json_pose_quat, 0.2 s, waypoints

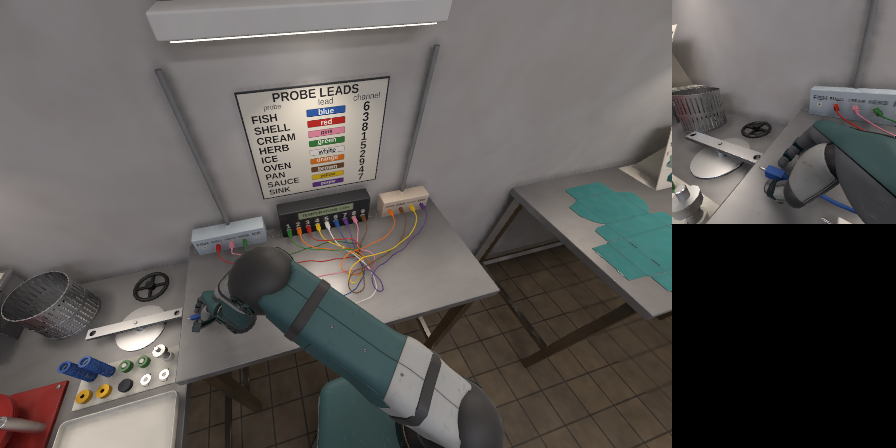R 359 594 864, -19 66 -73, 94 34 6, 13, tips 17 28 124, 15 67 126, 6 43 74. Base. Head 0 48. Camera 18 172 1661, 67 -1 -74, -1 -100 0
{"arm": {"position": [0.359, 0.594, 0.864], "rotation": [0.282, -0.527, -0.767, -0.234], "gripper": 0.013, "thumb": [0.017, 0.028, 0.124], "index": [0.015, 0.067, 0.126], "middle": [0.006, 0.043, 0.074]}, "base": [0.000, 0.000, 0.000], "head": [-0.009, 0.839]}

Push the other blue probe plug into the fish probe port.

{"arm": {"position": [0.360, 0.595, 0.861], "rotation": [0.281, -0.527, -0.767, -0.233], "thumb": [0.015, 0.027, 0.124]}, "head": [-0.009, 0.837]}
